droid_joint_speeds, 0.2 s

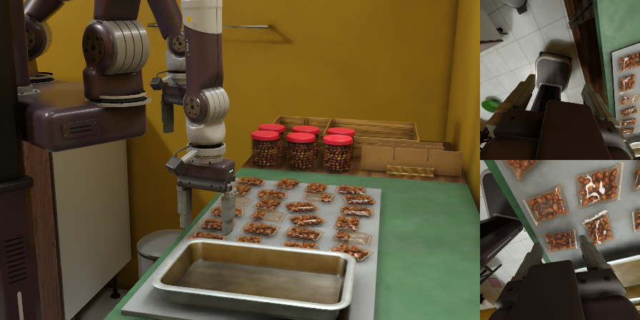R joints 83 9 61 108 1 3 -107, 88 -420 845, 0 1 -100, 39 -92 -1, 75. L joints -37 36 7 115 0 23 37, 349 -31 919, 0 0 -100, 0 -100 0, 94. Torso joints 735. Base. Camera -606 -1205 1248, 68 68 -26, 71 -70 1

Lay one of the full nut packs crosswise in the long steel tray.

[0.01, -0.06, 0.46, -0.40, 0.00, 0.00, -0.01, 0.20, 0.01, 0.06, -0.14, 0.09, 0.01, -0.02, -0.01, 0.00, -0.001, 0.000, 0.000, 0.00]
